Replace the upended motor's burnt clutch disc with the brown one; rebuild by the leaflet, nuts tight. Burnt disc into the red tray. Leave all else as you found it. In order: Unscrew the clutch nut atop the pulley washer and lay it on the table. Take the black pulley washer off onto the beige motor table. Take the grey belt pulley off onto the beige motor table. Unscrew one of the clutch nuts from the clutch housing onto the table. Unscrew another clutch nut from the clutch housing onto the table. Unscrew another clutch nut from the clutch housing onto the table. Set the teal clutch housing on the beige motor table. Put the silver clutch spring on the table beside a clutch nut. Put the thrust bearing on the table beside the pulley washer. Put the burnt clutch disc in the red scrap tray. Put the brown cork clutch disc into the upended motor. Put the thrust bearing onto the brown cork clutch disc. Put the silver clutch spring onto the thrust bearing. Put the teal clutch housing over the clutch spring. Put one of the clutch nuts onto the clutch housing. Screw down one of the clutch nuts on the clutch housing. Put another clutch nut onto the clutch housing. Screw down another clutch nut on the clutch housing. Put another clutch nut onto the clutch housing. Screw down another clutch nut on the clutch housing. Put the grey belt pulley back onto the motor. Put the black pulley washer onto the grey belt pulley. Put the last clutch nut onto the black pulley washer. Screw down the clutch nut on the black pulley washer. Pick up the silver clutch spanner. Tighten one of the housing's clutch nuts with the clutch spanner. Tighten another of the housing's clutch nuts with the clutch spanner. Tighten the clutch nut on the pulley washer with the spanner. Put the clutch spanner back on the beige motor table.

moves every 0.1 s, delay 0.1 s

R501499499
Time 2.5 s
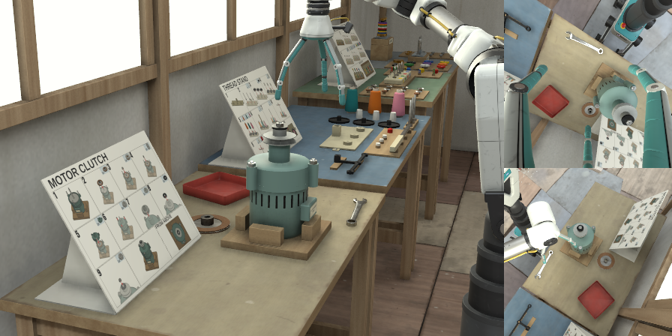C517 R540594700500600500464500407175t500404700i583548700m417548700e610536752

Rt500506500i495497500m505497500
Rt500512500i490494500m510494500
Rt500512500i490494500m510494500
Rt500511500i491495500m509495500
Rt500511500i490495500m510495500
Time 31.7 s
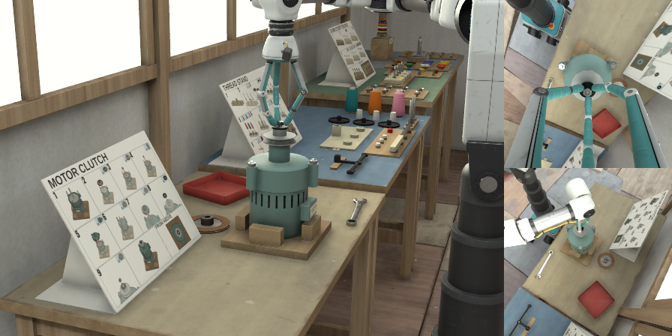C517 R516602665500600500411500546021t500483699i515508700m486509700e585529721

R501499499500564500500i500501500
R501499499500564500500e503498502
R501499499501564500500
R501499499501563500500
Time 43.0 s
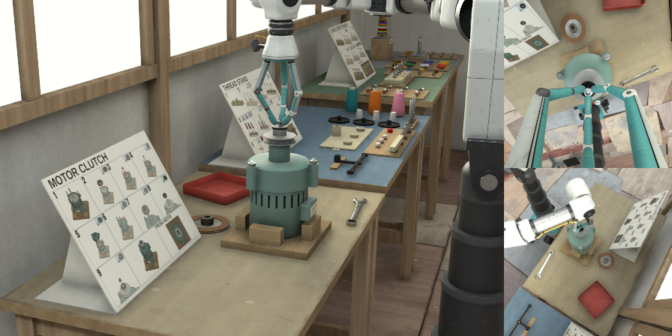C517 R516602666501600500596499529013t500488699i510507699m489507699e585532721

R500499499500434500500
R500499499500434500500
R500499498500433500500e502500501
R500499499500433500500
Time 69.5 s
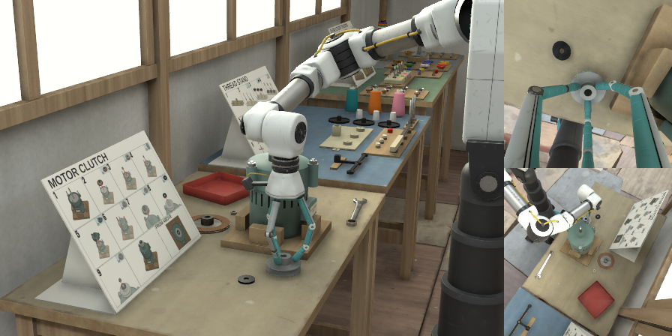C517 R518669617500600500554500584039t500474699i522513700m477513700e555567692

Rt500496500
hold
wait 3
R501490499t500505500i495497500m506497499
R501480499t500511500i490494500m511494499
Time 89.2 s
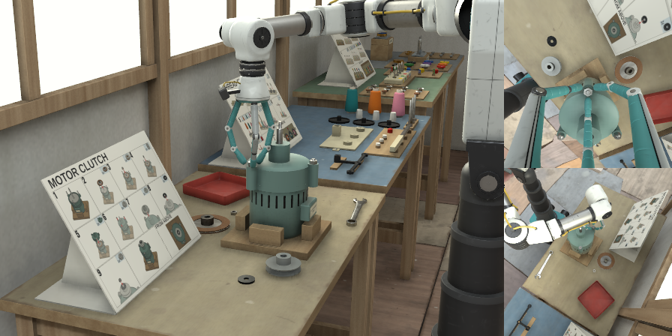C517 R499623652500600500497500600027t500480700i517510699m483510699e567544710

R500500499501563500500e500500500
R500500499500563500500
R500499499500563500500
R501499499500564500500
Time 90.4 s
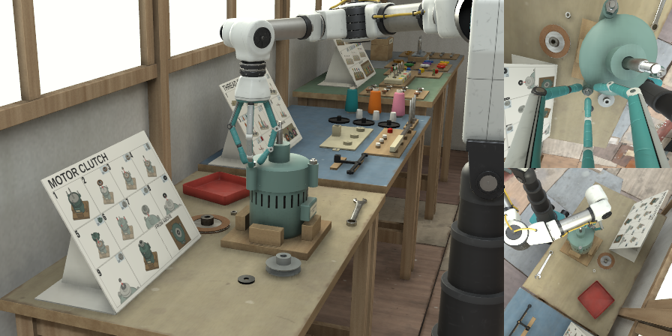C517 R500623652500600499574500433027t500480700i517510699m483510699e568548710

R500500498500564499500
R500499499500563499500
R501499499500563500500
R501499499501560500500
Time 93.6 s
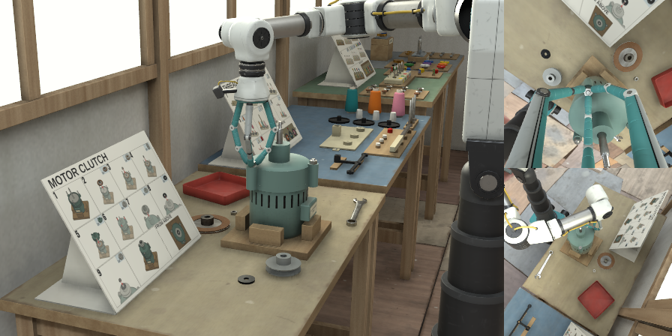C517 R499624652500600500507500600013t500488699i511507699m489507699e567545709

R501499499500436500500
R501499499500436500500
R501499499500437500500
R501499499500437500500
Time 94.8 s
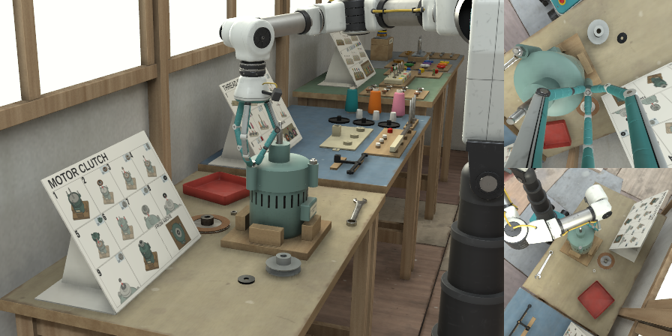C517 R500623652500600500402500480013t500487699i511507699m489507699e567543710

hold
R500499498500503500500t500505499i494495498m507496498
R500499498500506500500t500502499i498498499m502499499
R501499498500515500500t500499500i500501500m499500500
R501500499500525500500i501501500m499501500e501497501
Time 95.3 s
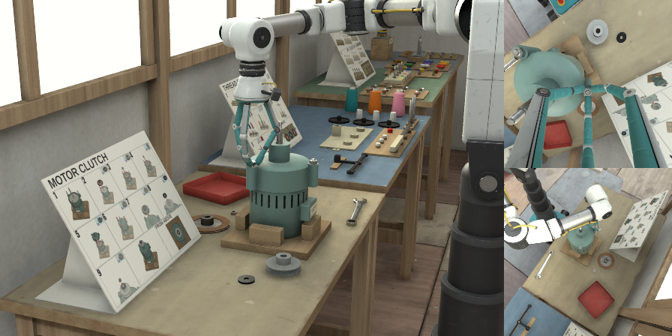C517 R499623652500600500401500483014t500486699i511506699m488507699e567543710

R501500499500540500500t500498500i502502500m498501500
R500499499501553500500t500498500m498501500
R500499499501560500500t500496500i503502500m497501500
R501499499500563500500i503502500m497501500
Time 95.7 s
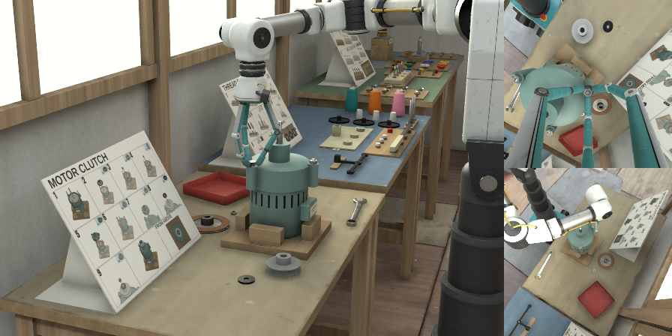C517 R499623652500600500403500526019t500484699i513508699m486508699e566542710

R501499499500563500500t500497500i503501500m498501500
R501499499500564500500
R501499498500564500500
R501499498500564500500
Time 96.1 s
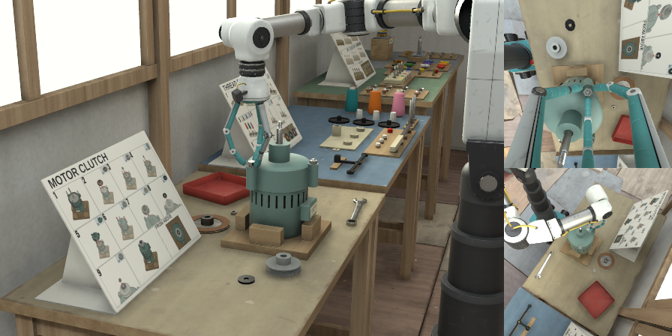C517 R499623652500600500449500586026t500481699i516510699m483509699e566543710

R501499498500563500500
R501499499500563500500
R501500499501563500500
R501500499501564500500e502502501
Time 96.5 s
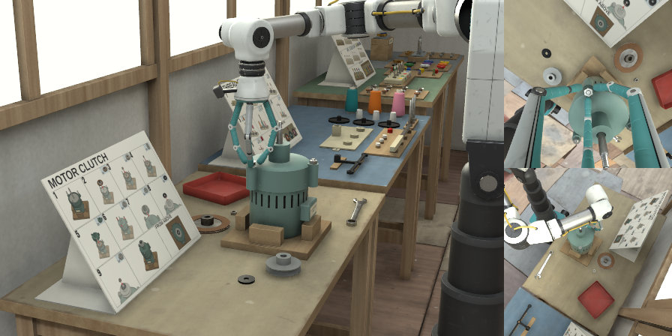C517 R499623652500600500515500599026t500480699i517510699m483510699e567545710

R500499499501564500500
R500499499500564500500
R500499499500563500500
R501499499500563500500
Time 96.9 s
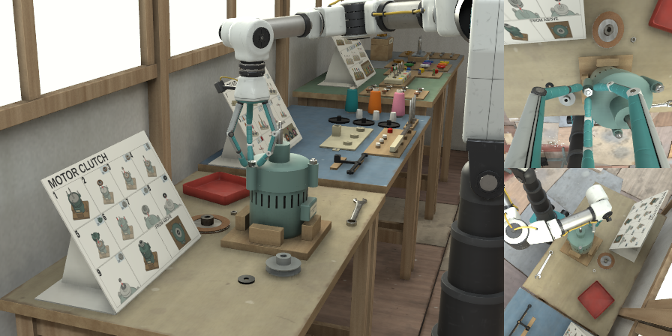C517 R499623652500600500586500551026t500480699i517510699m483510699e567546709

R501499498501563500500e501501501
R501499498501564500500
R501499498500564500500
R501499499500564500500
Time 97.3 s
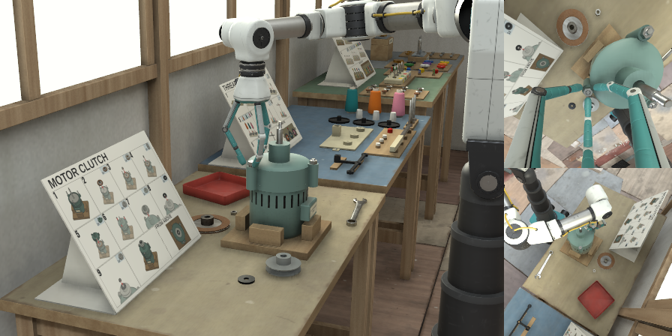C517 R499623652500600500597500476026t500480699i517510699m483510699e567547709

R501499499500564500500
R501499499500563500500
R500499499500563500500
R500499499500563500500
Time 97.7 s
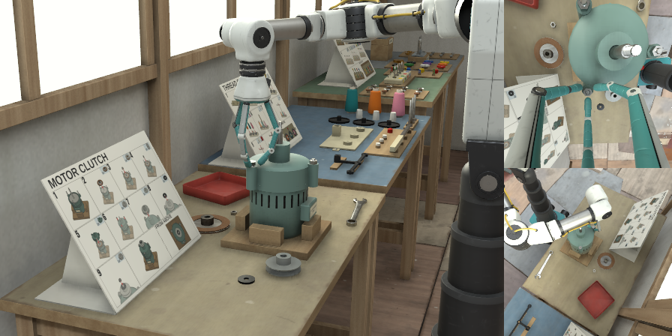C517 R500623652500600500552500414026t500480699i517510699m483510699e567548710

R501500499500564500500e501502500
R501500498500560500500
R501499498500542500500
R501499499500521500500
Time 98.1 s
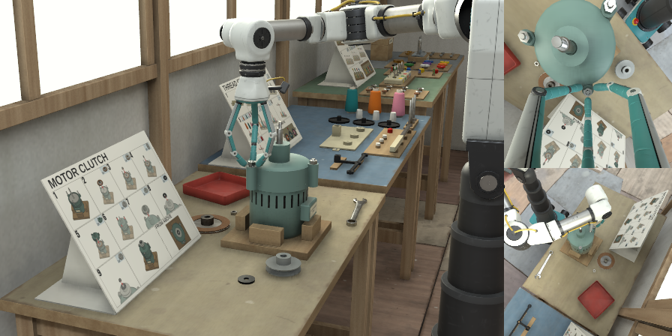C517 R499624652500600500478500403026t500480699i517510699m483510699e568549709

hold
hold
hold
R500499498500498500500t500502500i498499500m502499500
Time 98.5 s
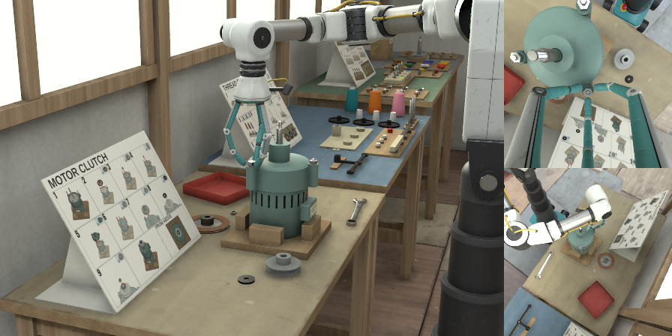C517 R499623652500600500460499408026t500480699i517510699m483510699e568550709

R500499498500494500500t500505500i497498500m504498500
R501499498500485500500i497498500
R501499499501475500500t500505500i497498500m504498500
R501499499501460500500t500501500i497498500m504498500
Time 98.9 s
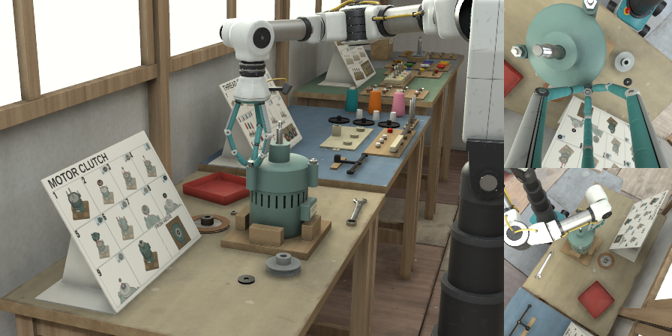C517 R499623652500600499471499404018t500485699i514508699m487508699e568550709

R501499499500447500500t500499500i497498500m500500501
R501499498500440500500t500503499i498499499m503499499
R501499499500437500500t500508498i494496498m508496497
R501499499500437500500t500512496i489492495m513493494
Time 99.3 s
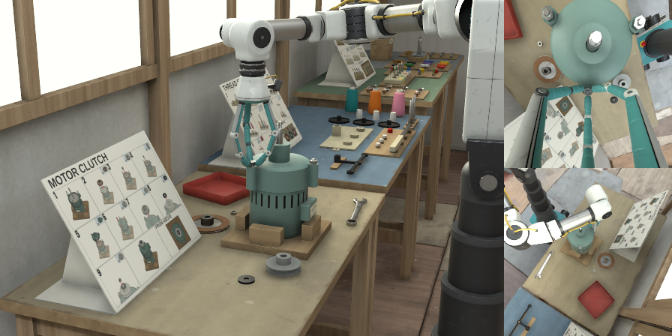C517 R499623652500600500533500406017t500485699i512508699m488507700e567549709

R500499499500436500500t500512496i488491495m513492495
R501499498500436500500m513494495
R501498498500436500500e500494501
R501498498500437501500t500510497
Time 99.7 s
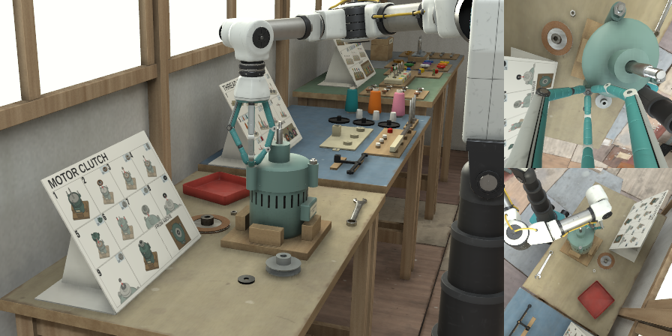C517 R499623652500600500585499448013t500488699i511507699m489506699e567548709

R501498498500437501500
R501499499500437501500
R501499499500436500500
R501499499500436500500
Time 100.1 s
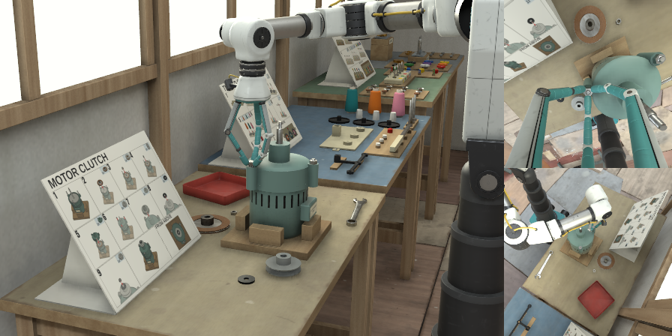C517 R499623652500600500595500532012t500488699i511507699m489506699e567546710

R501498498500436500500
R501498498500437500500
R501498498500437500500e500494501
R501499499500436500500t500509497i489490495
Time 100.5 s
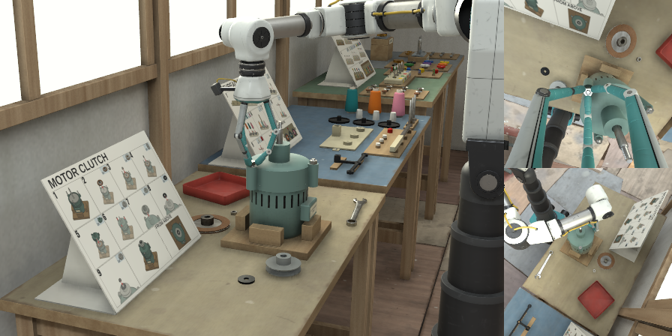C517 R499623652500600500545500589012t500488699i511507699m489506699e567545710

R501499499500436501500
R501498499500436501500
R500498499500437500500
R500498498500437500500
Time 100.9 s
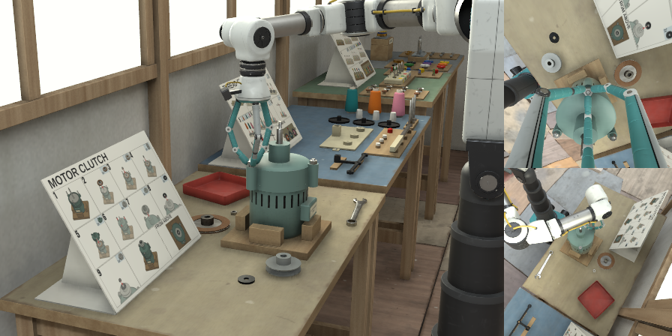C517 R500623652500600500469500595012t500488699i511507699m489506699e567544710

R500499498500436500500
R501499498500436500500
R501498499500436500500
R501498498500437500500
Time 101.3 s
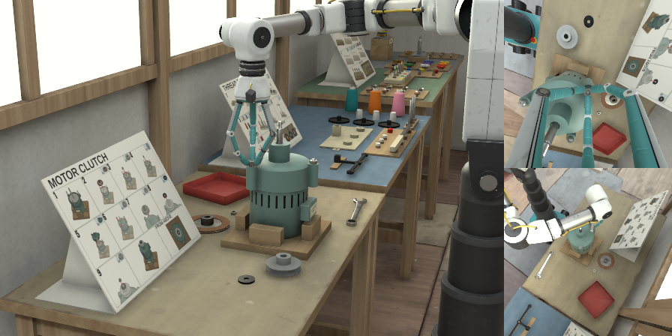C517 R499623652500600500411500545012t500488699i511507699m489506699e567543710

R501499498500440500500e500494501
R501499498500458500500
hold
R501498498500493500500
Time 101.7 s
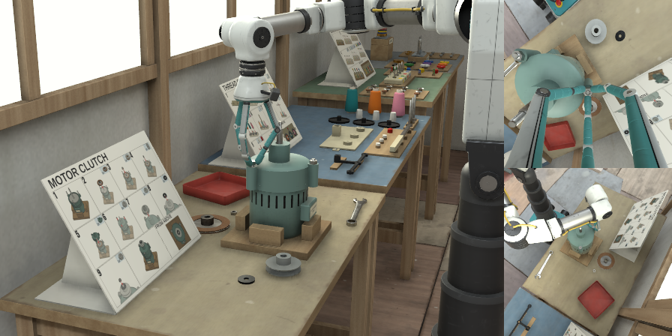C517 R499623652500600500401500483012t500488699i511507699m489506699e566542710

hold
hold
R501499499500503500500t500507498i493493497m510496497
R501499499500506500500t500502499i498498499m504499499
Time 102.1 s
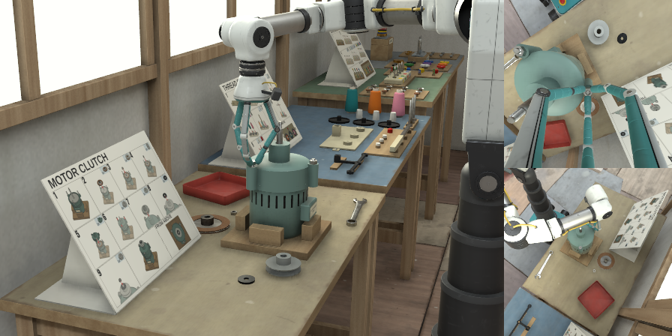C517 R499623652500600500402500480012t500488699i511507699m489506699e566541710

R501499498500515500500t500499500i501500500m499500500
R500499498501526500500t500499500i501501500m499500500
R500499498501541500500t500498500i501501500m498500500
R500499499500553500500t500498500i502501500m498501500
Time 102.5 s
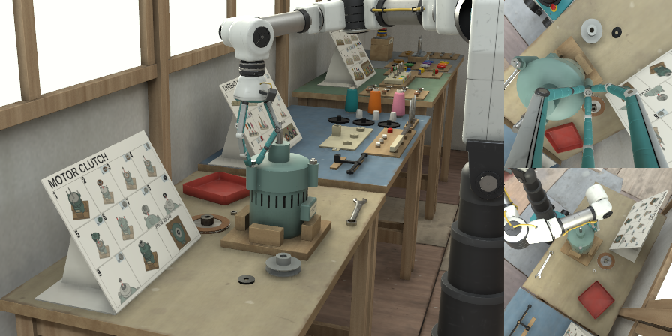C517 R499623652500600500400500502017t500485699i512507699m487508699e566542710

R501499499500560500500t500497500i503502500m497501500
R501499500500562500500m497501499
R501499499500563500500t500498500
R501500499501564500500t500498500i501501500m499501500
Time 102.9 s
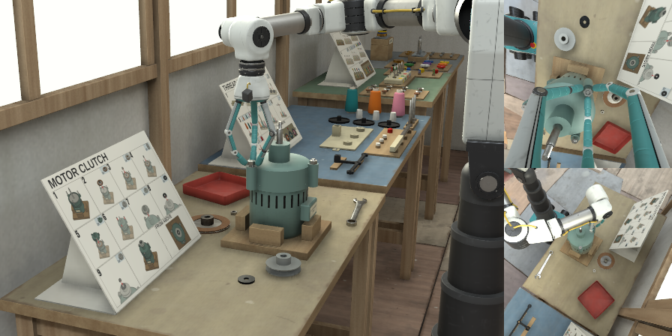C517 R499623652500600500427500568024t500482699i515509699m484509699e566543710

R501500499501564500500i501500500
R501499498500563500500
R500498498500563501500i501500500
R501499499500564500500e502501501
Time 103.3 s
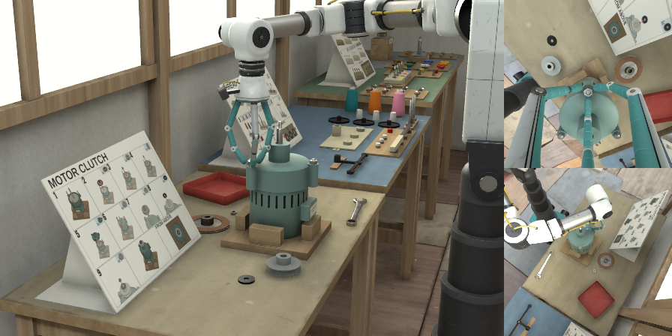C517 R499623652500600500496500600026t500480699i516509699m483510699e566544710

R501499499500564500500
R501500499500564500500
R501500499501563500500
R501499499501563500500
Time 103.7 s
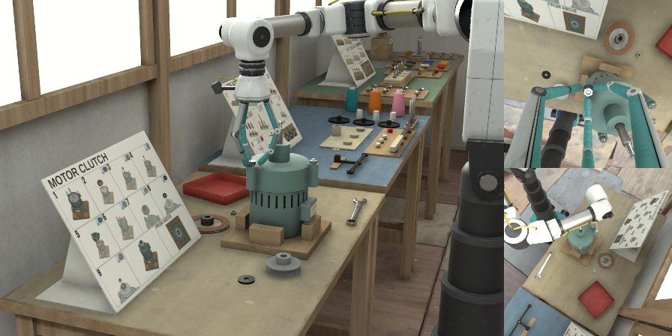C517 R500623652500600499568500574026t500480699i517510699m483510699e567545710

R500499499500563500500
R500499498500564500500
R501499499500564500500
R501499498500564500500e501501501
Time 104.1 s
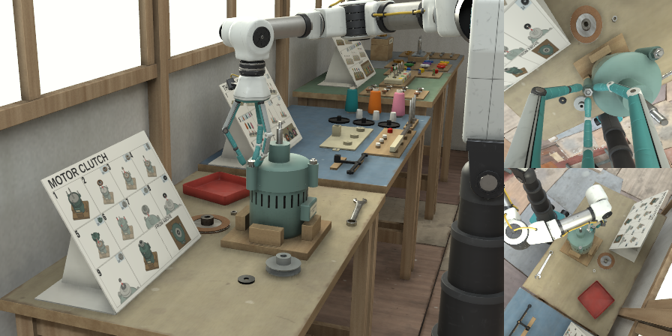C517 R499623652500600500600500505026t500480699i517510699m483510699e567546710

R501499498500563500500
R501499499500563500500
R501499499500564500500
R501499499500564500500
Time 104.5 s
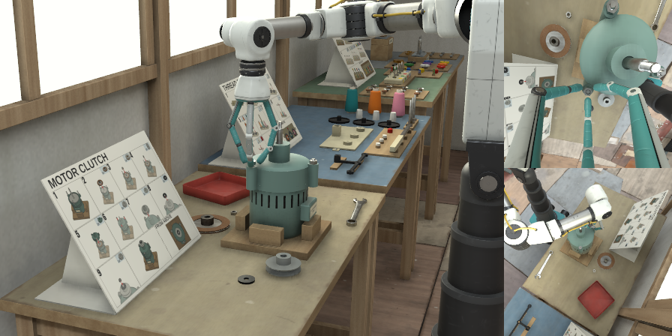C517 R499623652500600499574500433026t500480699i517510699m483510699e567547710

R501499499500564499500
R500499499500563499500
R500499499500563500500
R501500499501560500500
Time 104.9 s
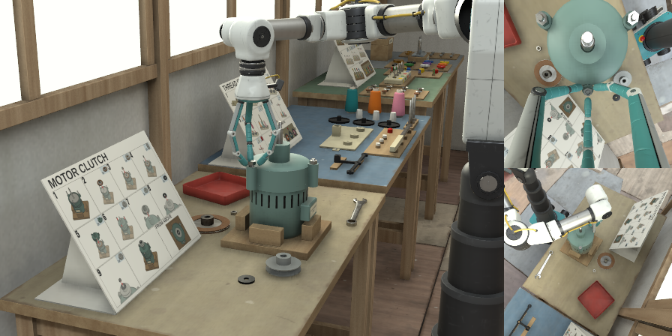C517 R499623652500600499506499400026t500480699i517510699m483510699e567549710

R501499498501542500500
R501499498500521500500
hold
hold
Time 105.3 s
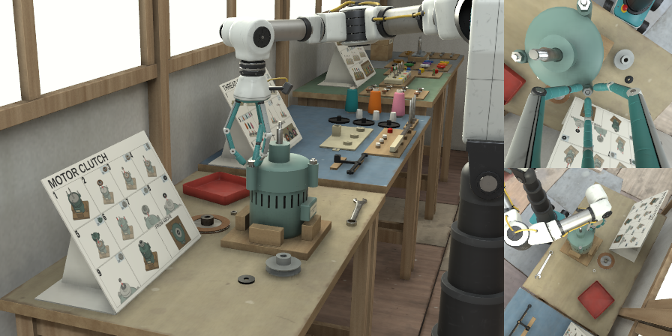C517 R499623652500600500460500408026t500480699i517510699m483510699e567550709

hold
R500499499500498500500t500502500i498499500m502499500
R500499499500494500500t500504500i497498500m504498500
R500499499500485500500t500504500i497498500e500495501
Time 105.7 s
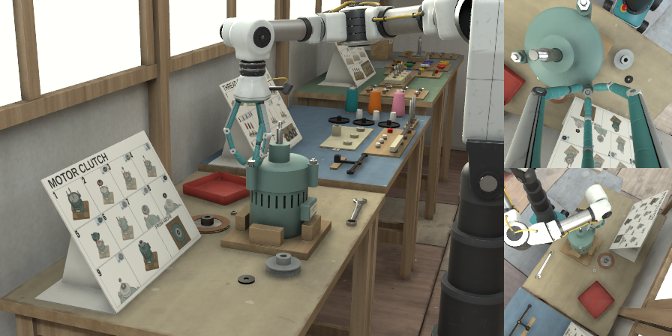C517 R499623652500600500461500408024t500482699i516509699m484509699e568550709

R501499498500474500500t500504500i497498500m504498500
R501499498500459500500t500504500i497498500m504498500
R501499499500446500500t500504500i497498500m504498500
R501499499500438500500t500499500i497498500m500500501
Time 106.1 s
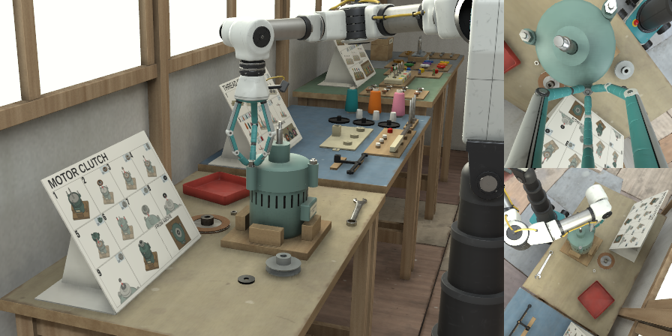C517 R499623652500600499496499400016t500485700i512507699m488507700e567549709

R501499499501435500500t500502499i498499499m503499499
R500499498501434501500t500507497i493496497m509495496
R500499499500433501500t500512496i489493495m514493494
R500499499500433500500i487491495m515492494
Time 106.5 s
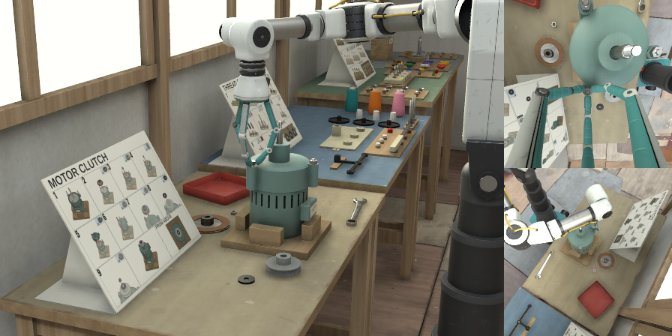C517 R499623652500600500569500427014t500486699i511507699m489506699e567548709

R501499499500434500500
R501499498500434500500e500493501
R501498498500434500500
R501498499500433500500
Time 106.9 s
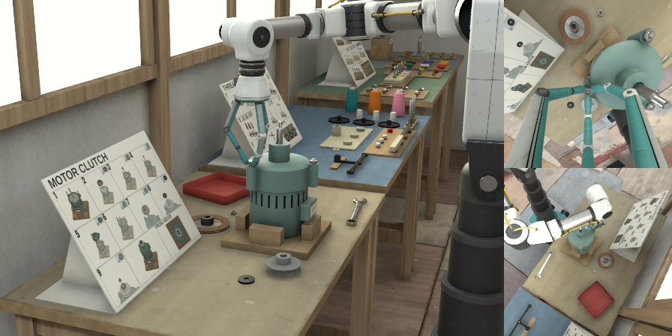C517 R499623652500600500600500490013t500487699i511507699m489506699e567547710

R501499499500433500500
R501499499500433500500
R501499499500434500500
R500498498500434500500
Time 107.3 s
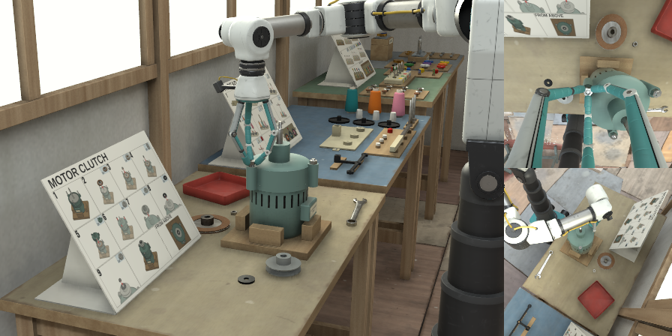C517 R500623652500600500568500573013t500487699i511507699m489506699e567545710

R500498498500434500500
R500499498500434500500
R501499499500433500500
R501499499500433500500e502495502
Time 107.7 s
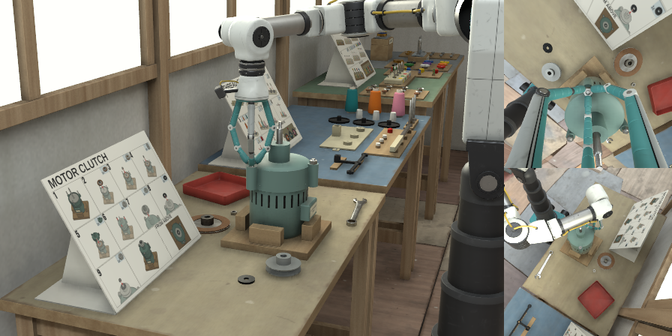C517 R499623652500600500494500600013t500487699i511507699m489506699e566544709

R501498499499433500500
R500498498499434500500
R501499498500434500500
R501499498500434500500
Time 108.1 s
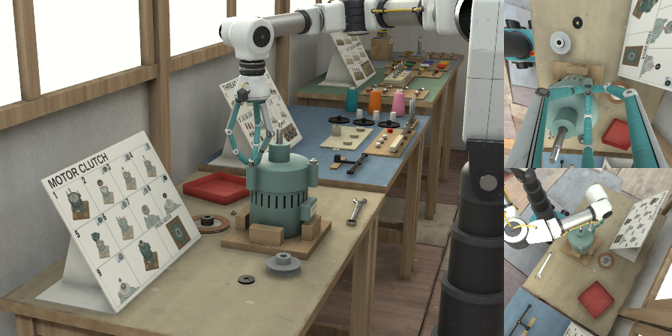C517 R499623652500600500429500571013t500487699i511507699m489506699e567543710

R501499498500433500500
R501499498500434500500
R501498498500437500500
R501498498500456500500
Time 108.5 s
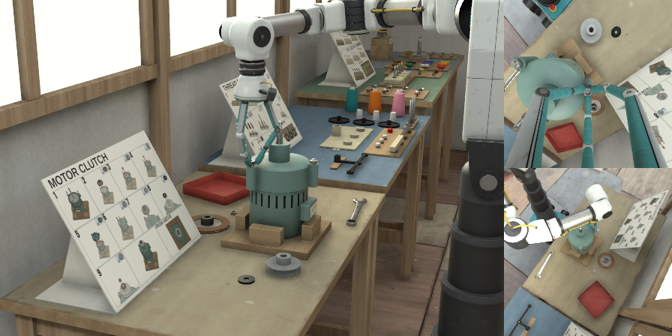C517 R499623652500600500401500488013t500487699i511507699m489506699e567542710

hold
hold
hold
hold
